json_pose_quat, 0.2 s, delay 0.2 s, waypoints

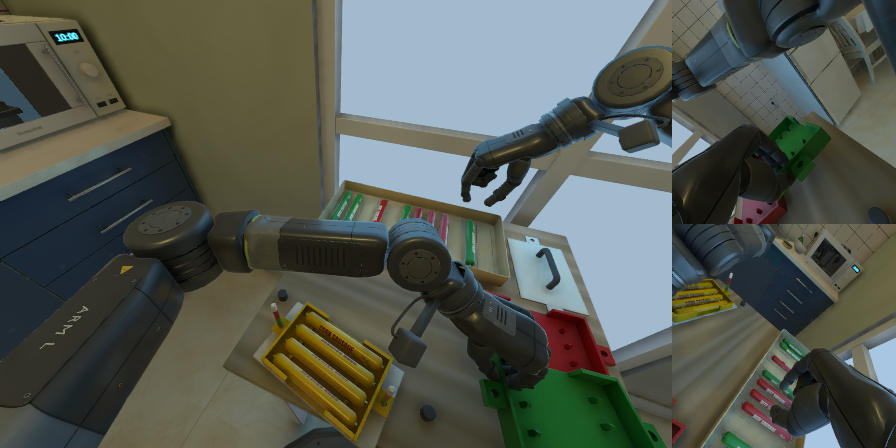R 502 -301 993, 0 0 -100, 37 93 0, 12, tips 15 28 124, 15 65 125, 7 44 74, -10 40 66, -21 39 59. L 237 -240 895, -16 -26 -95, 52 80 -30, 0, tips 16 -41 123, 18 -57 126, 4 -53 125, -13 -49 121, -28 -50 109. Base. Head -3 35. Camera 160 -8 1272, 71 -5 -70, -6 -100 1
{"right": {"position": [0.502, -0.301, 0.993], "rotation": [0.000, 0.186, 0.983, 0.001], "gripper": 0.012, "thumb": [0.015, 0.028, 0.124], "index": [0.015, 0.065, 0.125], "middle": [0.007, 0.044, 0.074], "ring": [-0.010, 0.040, 0.066], "little": [-0.021, 0.039, 0.059]}, "left": {"position": [0.237, -0.240, 0.895], "rotation": [0.042, -0.280, -0.948, 0.147], "gripper": 0.000, "thumb": [0.016, -0.041, 0.123], "index": [0.018, -0.057, 0.126], "middle": [0.004, -0.053, 0.125], "ring": [-0.013, -0.049, 0.121], "little": [-0.028, -0.050, 0.109]}, "base": [0.000, 0.000, 0.000], "head": [-0.060, 0.614]}

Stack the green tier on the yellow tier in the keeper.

{"right": {"position": [0.502, -0.301, 0.994], "rotation": [0.001, 0.183, 0.983, 0.000], "gripper": 0.011, "thumb": [0.016, 0.029, 0.124], "middle": [0.006, 0.043, 0.074], "ring": [-0.010, 0.041, 0.065]}, "left": {"position": [0.248, -0.221, 0.905], "rotation": [0.044, -0.278, -0.948, 0.148], "thumb": [0.018, -0.069, 0.109], "index": [0.020, -0.034, 0.116], "middle": [0.004, -0.045, 0.121], "ring": [-0.012, -0.046, 0.120]}, "head": [-0.058, 0.612]}
